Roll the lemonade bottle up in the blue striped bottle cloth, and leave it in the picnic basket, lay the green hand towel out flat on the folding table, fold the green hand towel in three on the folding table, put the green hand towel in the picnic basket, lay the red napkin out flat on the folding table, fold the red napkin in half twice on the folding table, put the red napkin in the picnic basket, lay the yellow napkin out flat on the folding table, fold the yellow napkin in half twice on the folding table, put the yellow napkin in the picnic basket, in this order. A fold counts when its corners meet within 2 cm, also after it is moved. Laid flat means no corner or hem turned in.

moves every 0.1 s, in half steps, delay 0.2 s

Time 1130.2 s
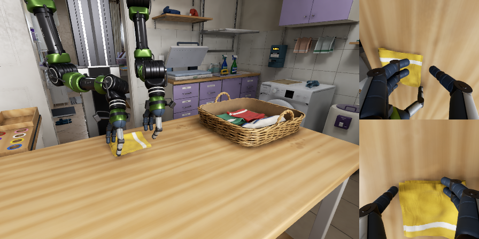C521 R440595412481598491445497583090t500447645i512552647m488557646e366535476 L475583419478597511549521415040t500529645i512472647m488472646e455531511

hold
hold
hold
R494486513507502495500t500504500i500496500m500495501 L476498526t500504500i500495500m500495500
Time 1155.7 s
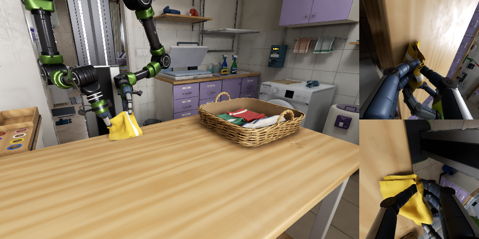C521 R423586448502584554453453575000t500490647i512506648m488508648e348537487 L443579462525571434538431439000t500508646i512494648m488493647e471527576

Rt500520490i500486493m500483492
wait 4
R498496500489500496500 L498498500502500502500
R496492503478500489500
R494488503471500486500 L500496500505500503500
R494486503467500485500 L500496500507500503500
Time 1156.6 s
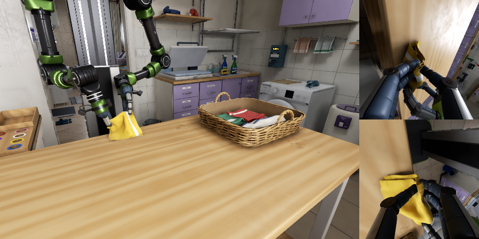C521 R423586448503585552453455576000t500491647i512507647m488507648e348537488 L443579462524572435538431438000t500508646i512494648m488493648e471527576

R496484503467498483500 L500494500507500505500
R496482503467498483500 L500494498507500505500
R496482503467498483500 L502494498507500505500
R496480501467500483500 L504494497507500505500
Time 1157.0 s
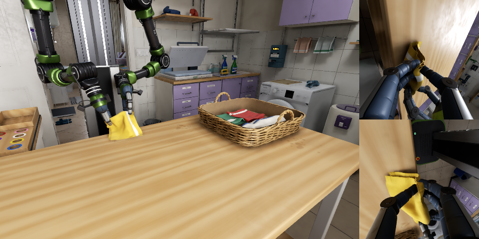C521 R423584448510592537449473582000t500491646i512507647m488507648e340536493 L443578462523574437540434436000t500508646i512494648m488493648e470527577

R496480501467500485500 L503492495509500505500
R496480501467500485500 L501490496509500505500
R498480498467500485500 L503490493511500506500
R499478496467500485500 L503488493512500508500
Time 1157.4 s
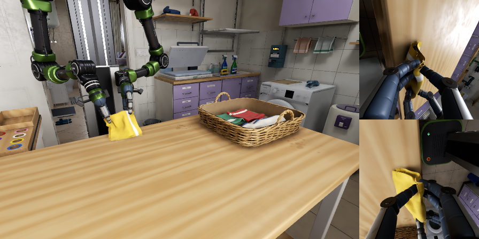C521 R422581448518596520448492585000t500492646i512507647m488507648e331533497 L444577461521578440541438433000t500508646i512494648m488493648e468527578

R503476493467500485500 L507486491513500508500
R505474491467500485500 L506484489513500508500
R506472489467500487500 L508482487513500508500
R508470487469500487500 L510480484513500508500
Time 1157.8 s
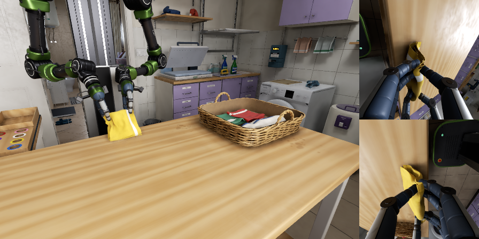C521 R423578447526597502448512585000t500492646i512507647m488507648e323531499 L444576460517582446544444429000t500508646i512494648m488493648e465527579

R513468480476500490500 L513476478514500510500
R516468475483500493500 L518474473516500510500
R519464468487502496500 L521468466516500512500
R523462466489502498500 L522464464516500512500
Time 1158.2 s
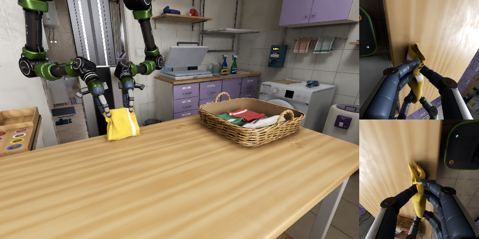C521 R424573444532594487449528581000t500492646i512507647m488507648e318529498 L446573457513587452546452425000t500508646i512494648m488493648e460528578

R522458464496502499500 L522460464516500510500
R521454466500500502500 L523456466516500510500
R519450468505500503500 L521450468516500510500
R519446470509500505500 L519446470516500510500
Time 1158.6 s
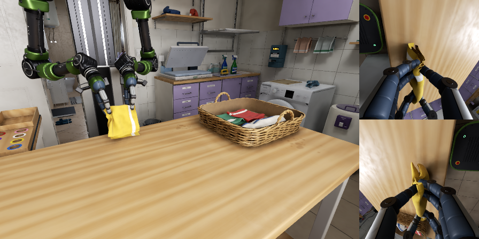C521 R428567438533593483450533580000t500492646i512507647m488507648e321531497 L449567452508591460549462422000t500508646i512494648m488493648e453531573

R517442471511500506500 L519440470516500510500
R516442473511500506500 L518440473515500508500
R511454482 L513454480511500506500
R506472489505500503500
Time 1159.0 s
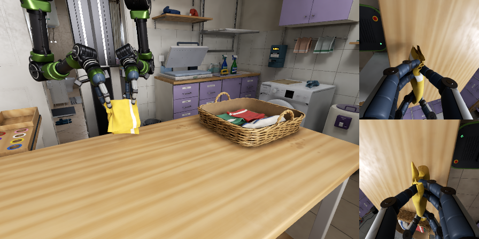C521 R431559433531594487450527582000t500492646i512507647m488507648e330533495 L452559447503595468551471419000t500508646i512494648m488493648e448534563

R502488498
hold
hold
hold
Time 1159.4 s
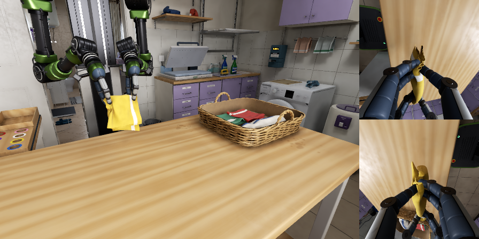C521 R432555431529595490449524583000t500492646i512507647m488507648e337535493 L454555445501596472551476418000t500508646i512494648m488493648e447536556

hold
hold
hold
hold
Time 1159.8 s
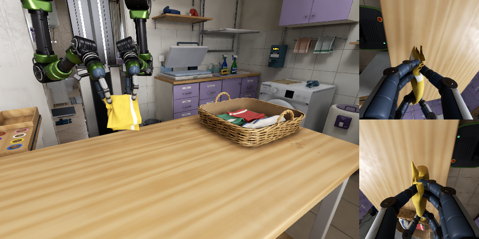C521 R432554431529595490449524583000t500492646i512507647m488507648e337535493 L454555445501596472551476418000t500508646i512494648m488493648e447536556

hold
hold
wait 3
R503488495491500495500 L503488495493500495500
R507478491484500490500 L507476491484500490500
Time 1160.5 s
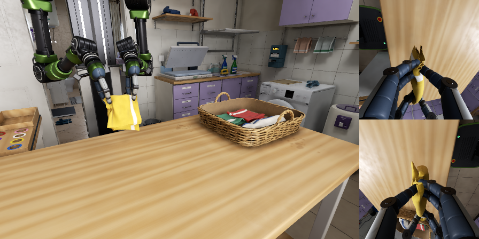C521 R432555431529595490449524583000t500492646i512507647m488507648e337535493 L454555445501596472551476418000t500508646i512494648m488493648e447536556

R510468486477500486500 L510468486477500486500
R510464484475500484500 L510464484475500484500
R510464484475500484500 L510464484475500484500
R509464482475500484500 L512464484475500484500
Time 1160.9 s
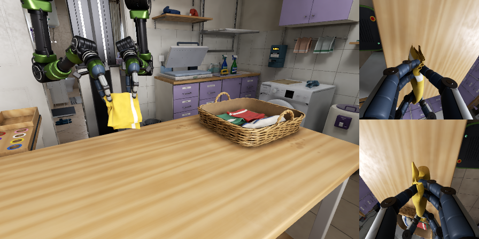C521 R433551429533593482450533580000t500492646i512507647m488507648e336535493 L455551443506593465550467420000t500508646i512494648m488493648e447536557

R511464482475500484500 L512464484475500484500
R511464482473500484500 L511464482475500484500
R512464484473500484500 L511464482473500484500
R512464484473500484500 L511464482473500484500
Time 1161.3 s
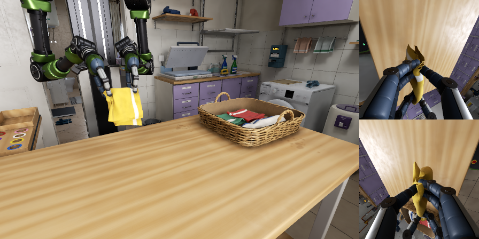C521 R435546426541586470454548575000t500492646i512507647m488507648e333534494 L457546440513587453546452425000t500508646i512494648m488493648e448535560

R511464482475500484500 L512464484475500484500
R510466484475500486500 L510466484475500486500
R506476489482500489500 L506476489482500489500
L503486493
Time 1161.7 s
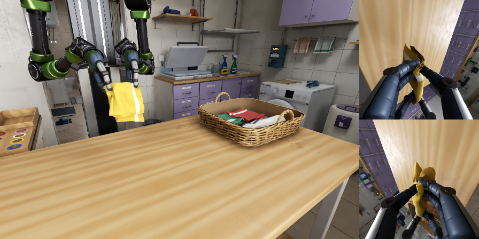C521 R437540423548577459459561567000t500492646i512506647m488507648e330533495 L459540436521578441542439433000t500508646i512494648m488493648e448534562

hold
R500498500
hold
hold
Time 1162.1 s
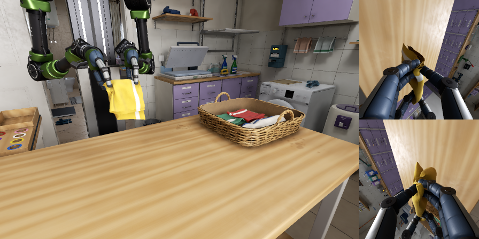C521 R438538422551573454461567563000t500492646i512506647m488507648e329533495 L460537435523574436539433437000t500508646i512494648m488493648e449534563

hold
hold
hold
L500498502
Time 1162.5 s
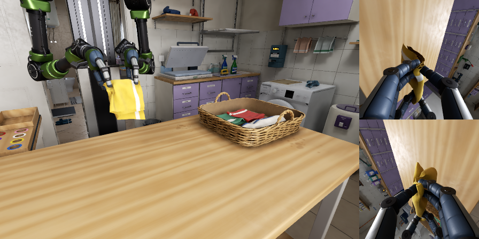C521 R438538421551573454461567563000t500492646i512506647m488507648e329533495 L460537435523574436539433437000t500508646i512494648m488493648e449534563

hold
hold
L500500502
hold
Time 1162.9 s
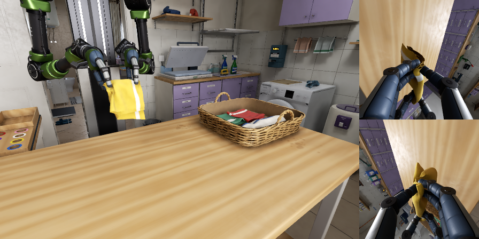C521 R438538421551573454461567563000t500492646i512506647m488507648e329533495 L460537435523574436539433437000t500508646i512494648m488493648e449534563

hold
hold
R489510518 L489510520
R477522534500500498500 L480520536500500498500
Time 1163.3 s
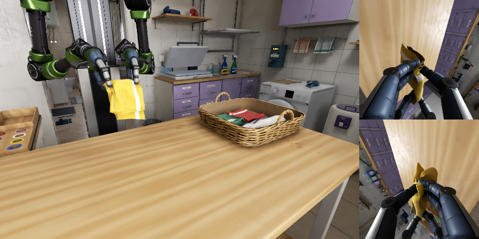C521 R438538421551573454461567563000t500492646i512506647m488507648e329533495 L460537435523574436539433437000t500508646i512494648m488493648e449534563

R468530550502500498500 L470528550502500498500
R464532555 L465530557
R465532557502500498500 L463530557502500498500
R465534557502500498500 L465530557502500498500
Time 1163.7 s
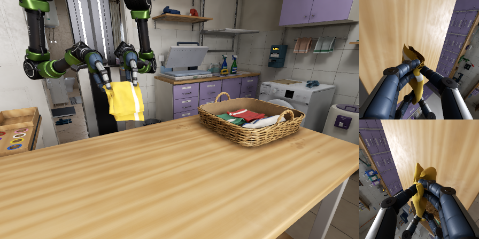C521 R435541426551573454461567563000t500492646i512506647m488507648e324531496 L457541440524574437539433437000t500508646i512494648m488493648e450533568

R466532554 L466530554
R466532554502500498500 L466528554502500498500
R466530554502500498500 L466526554
R465528557501500496500 L466524554502500498500
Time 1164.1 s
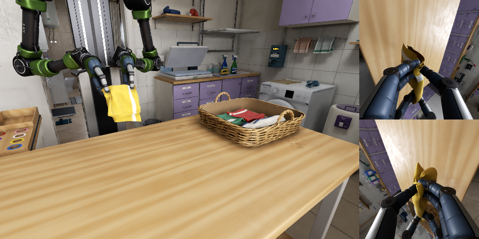C521 R430546435552573455462567564000t500492646i512506647m488507648e313527495 L451545449525574437538433436000t500508646i512494648m488493648e457530575

R465526557 L465522557502500498500
R463524557501500496500 L465522557503500495500
R463522557 L463520559
R463522557504498497500 L465520558
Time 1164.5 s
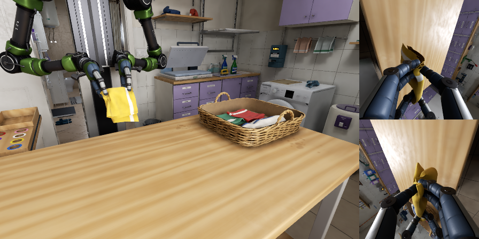C521 R424551444553572455464567565000t500492646i512506647m488507648e303523489 L446549458526574438537433436000t500508646i512494648m488493648e465527578

R465520557 L465518557502500498500
R466520554502500498500 L467518556504500497500
R468522552501500496500 L468518552503500495500
R470522550 L470520550
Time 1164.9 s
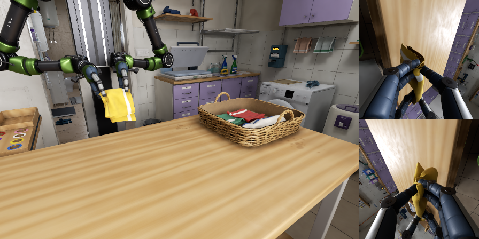C521 R419554453555572457464567565000t500492646i512506647m488507648e297519476 L440552467527574438536433435000t500508646i512494648m488493648e476525576

R473526543502500498500 L473522543
R474528539502500498500 L476526538502500498500
R477532534 L480530536502500498500
R479536532502500498500 L481532532504500497500
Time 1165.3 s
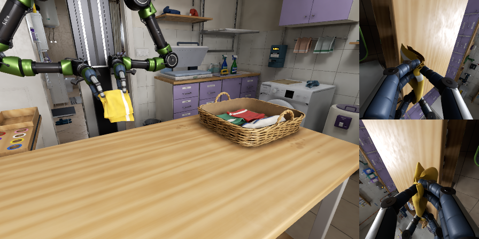C521 R414558461556571457465567566000t500492646i512506647m488507648e300517458 L435556474528574439535433434000t500508646i512494648m488493648e484524568

R484538527 L482536527
R487540520 L487538520502500498500
R492538513502500500500 L492538513502500498500
R495538507 L495536509
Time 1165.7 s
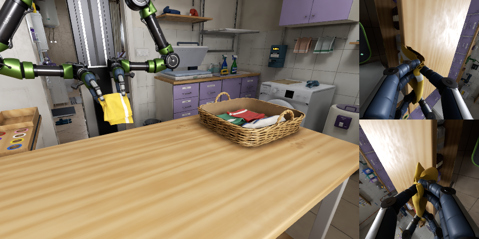C521 R411564465557570458466567566000t500492646i512506647m488507648e308517447 L433561479529574440534433434000t500508646i512494648m488493648e487525562

R499536504 L499536504
R498536502 L498536502
R498536502 L500536502
R498534502 L500534502
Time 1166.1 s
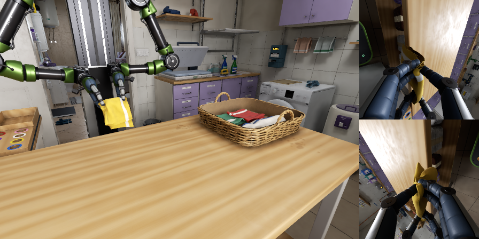C521 R410570466557571458467567567000t500492646i512506647m488507648e311518446 L432567480530574440533433433000t500508646i512494648m488493648e487526560

R500524502 L500524502
hold
hold
hold
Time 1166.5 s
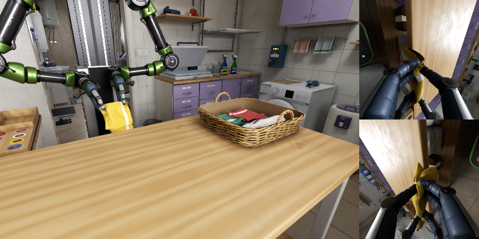C521 R410575466557571458466567567000t500492646i512506647m488507648e312519446 L432572480530575441533433433000t500508646i512494648m488493648e486526560

hold
hold
hold
hold
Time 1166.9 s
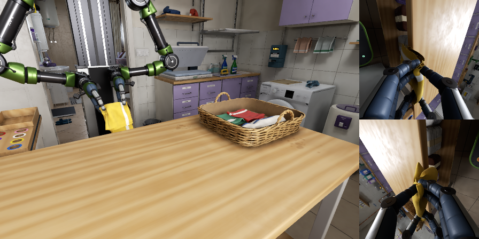C521 R410575466557571458466566567000t500492646i512506647m488507648e312519447 L432572480530575441533433433000t500508646i512494648m488493648e486526560

hold
R503498493500500498500 L505496493500500498500
R508498487501500496500 L508494487502500498500
R511498480503500493500 L513492480503500495500
R513498478 L513492478503500495500
R513498478 L514494477
R514498477 L514496477
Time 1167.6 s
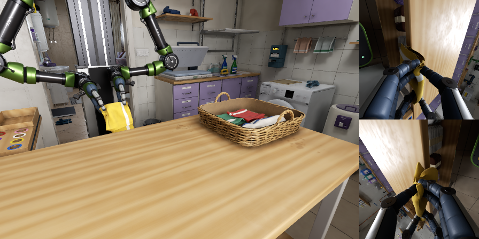C521 R411575465558570459468567567000t500492646i512506647m488507648e309519449 L433572478531575441532434433000t500508646i512494648m488493648e485526562

R514498477 L514498477
R516500477 L516500477
R516500475 L516500477
R516500475 L516500477
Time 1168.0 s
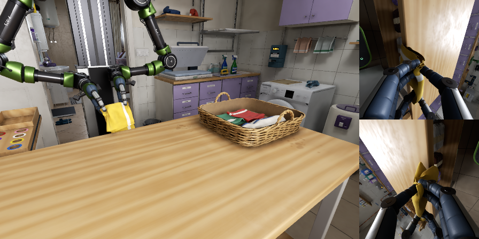C521 R414575461559570459468566568000t500492646i512506647m488507648e304519457 L435571474532575442532434432000t500508646i512494648m488493648e483526566

R514498475 L514500477
R514498475 L514500475
R514498475 L514500475
R514500475 L516498475
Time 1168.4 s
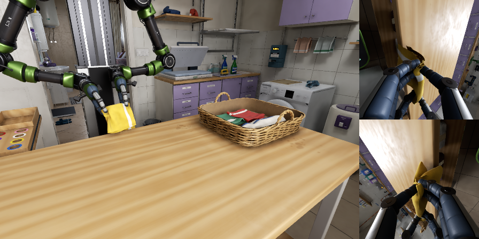C521 R416575457559570459468566568000t500492646i512506647m488507648e300519466 L438571471532575442532434432000t500508646i512494648m488493648e479526569

R514500477 L516498477
R514500477 L516500477
R514500475 L516500477
R514500475 L516500477
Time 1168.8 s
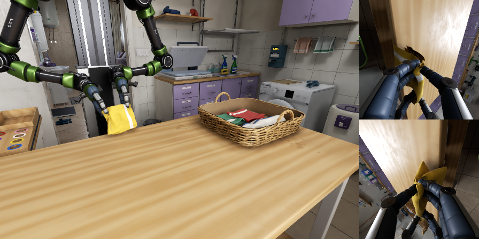C521 R419575453559570459468566568000t500492646i512506647m488507648e299520475 L440571467532575442532434432000t500508646i512494648m488493648e476527572

R514500475 L516500477
R514500477 L514500477
R509500482 L512500484
L507500491
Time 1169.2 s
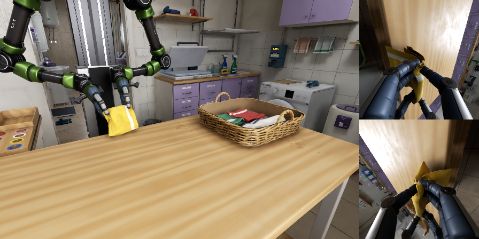C521 R421575449559570459468566568000t500492646i512506647m488507648e300521483 L443571463532575442532434432000t500508646i512494648m488493648e472527574

hold
hold
hold
hold
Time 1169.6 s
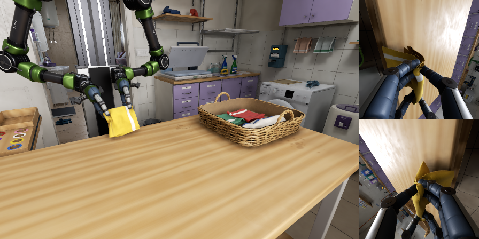C521 R422575447559570460468566568000t500492646i512506647m488507648e301522487 L444571461532575442532434432000t500508646i512494648m488493648e469528575

hold
hold
hold
hold
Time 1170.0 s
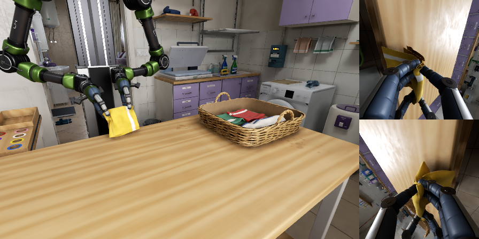C521 R422575447559569459468567568000t500492646i512506647m488507648e301522487 L444571461532575442532434432000t500508646i512494648m488493648e469528575

hold
hold
R503496495509500507500 L503498495509498507500
R507494491519500515500 L507496491518498513500
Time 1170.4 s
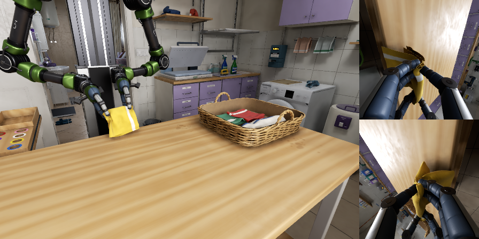C521 R422575447559569459468567568000t500492646i512506647m488507648e301522487 L444571461532575442532434432000t500508646i512494648m488493648e469528575

R508490488526498520500 L508494488524496520500
R508488488528496522500 L510492488526496522500
R508488488528494522500 L510494488528496524500
R510488486528494522500 L510494486528496524500
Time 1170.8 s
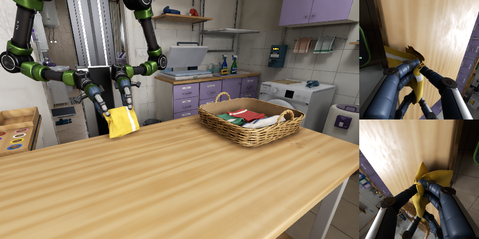C521 R423575446554577466463557573000t500492646i512506647m488507648e303523491 L445571459527582449537443427000t500508646i512494648m488493648e466528575

R510488486528494522500 L510494486528496524500
R510490486528496522500 L508494487528496524500
R510490488528496524500 L508494487528496522500
R510492488530496523500 L508496487528498522500
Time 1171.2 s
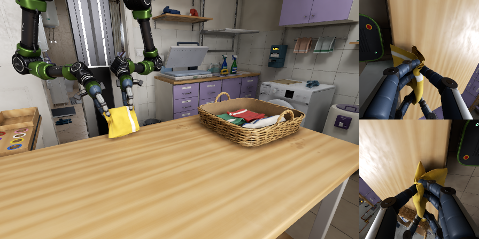C521 R424573444544587480456541580000t500492646i512506647m488507648e310525499 L446571458517592463545460420000t500508646i512494648m488493648e458530574

R509492490530496523500 L508496487530498521500
R509492490530496521500 L508496488530498521500
R507492491530496521500 L508496488530498521500
R506494489530496521500 L508496488530498521500
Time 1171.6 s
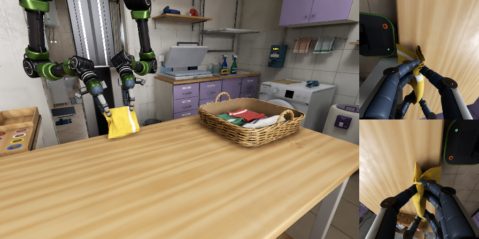C521 R425572442533594495451521584000t500492646i512506647m488507648e321530500 L447570456506598479550479416000t500507646i512494648m488493648e452533567

R506496489530496521500 L508498488530498521500
R508496488530496521500 L508498488530498523500
R508498488532498523500 L508500488530498521500
R508498488532498523500 L508498488530498521500
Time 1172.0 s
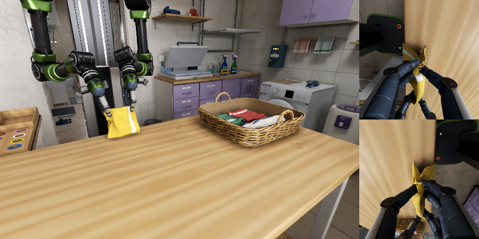C521 R426572440522597512448502585000t500492646i512506647m488507648e332534496 L448570454494600495553499415000t500507646i512494648m488493648e447536557

R508498488530498521500 L508500488530498521500
R508498488530498521500 L508500488530498521500
R508498488530498521500 L508502488530498521500
R506498489530498521500 L508502488530498519500
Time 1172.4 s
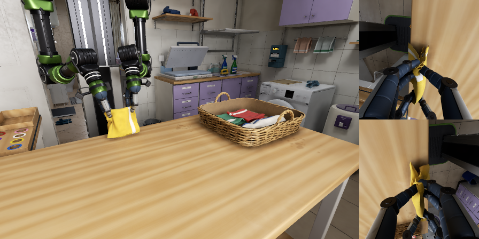C521 R427572439510595528448481583000t500492646i512506647m488507648e345536489 L449570452482598511552519417000t500507646i512493648m488493648e446537545

R505498491 L507500493521498515500
hold
R500498500505500503500 L500498502505500503500
L498498502
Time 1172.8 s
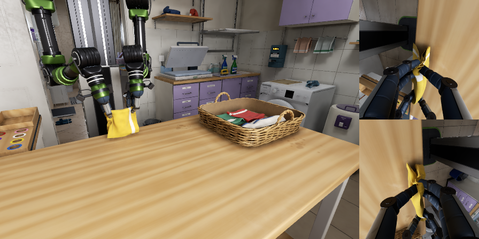C521 R428572437500591542450464579000t500492646i512506647m488507648e355537482 L450571451472593525550536422000t500507646i512493648m488493648e447536534

hold
hold
hold
R503502493 L505502495
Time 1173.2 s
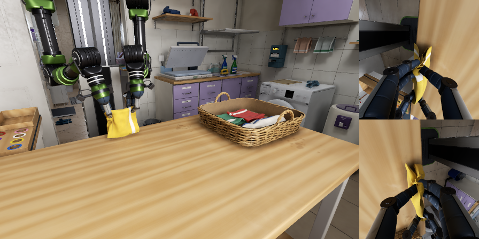C521 R428571437500590543450463578000t500492646i512506647m488507648e356537481 L450570451472592526550537422000t500507646i512493648m488493648e447536533

R508502487502500502500 L508504488502500502500
R511504482 L512504484503500504500
R513504480503500504500 L513504480505500503500
R513506480503500504500 L514506477
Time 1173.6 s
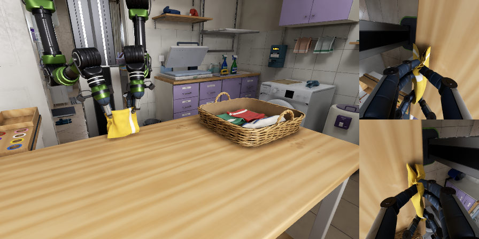C521 R429572436499590544450462578000t500492646i512506647m488507648e357537480 L451571450471592526550538422000t500507646i512493648m488493648e447536532

R514506477503500504500 L514506477503500504500
R514506477505500503500 L515508479503500504500
R514506477 L514508477503500504500
R514506477503500504500 L514508477505500503500
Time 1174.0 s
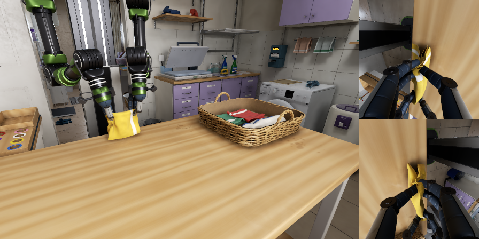C521 R431573432497589545451460577000t500492646i512507647m488507648e360536477 L453572446469591528549541423000t500507646i512493648m488493648e448536527

R514508475503500504500 L516508475
R516508473 L516508475502500502500
R516510473504500501500 L516510475502500502500
R516510475502500502500 L516512475502500502500
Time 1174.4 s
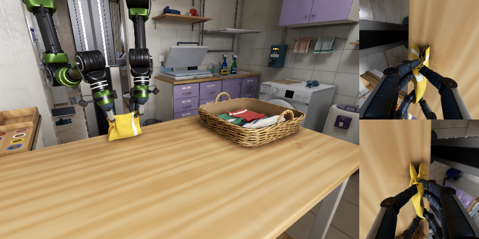C521 R434574429496588547452457576000t500492646i512506647m488507648e364535473 L456573442468590530548543424000t500507646i512493648m488493648e450535522

R516510475503500504500 L516512475503498504500
R516512475503500504500 L518512475503498504500
R516512473 L518514475503500504500
R516514475502500502500 L516514475502500502500
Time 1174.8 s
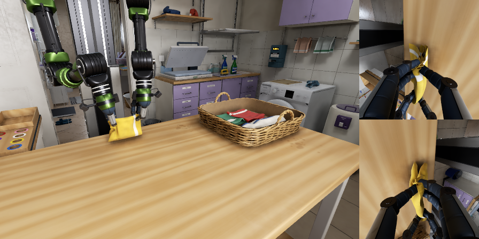C521 R437576424494587549452455575000t500492646i512507647m488507648e368534469 L458575438466589532548545425000t500507646i512493648m488493648e451534518

R514514475502500502500 L514516475502500502500
R514514475503500504500 L514516477502500502500
R513516478503500504500 L514518477503500504500
R514516477 L515518479
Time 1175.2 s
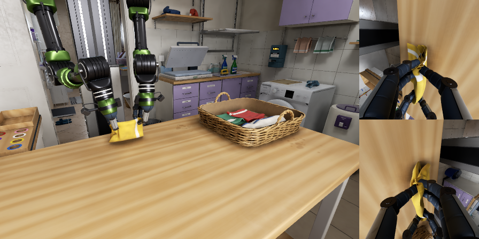C521 R439578420493586550453453575000t500492646i512507647m488507648e372533465 L461578433465588533547547425000t500507646i512493648m488493648e453532513

R515518479501500504500 L515520479503500504500
R515518479 L515522479
R511520480501500504500 L513522480
R511522482 L511522482500500502500
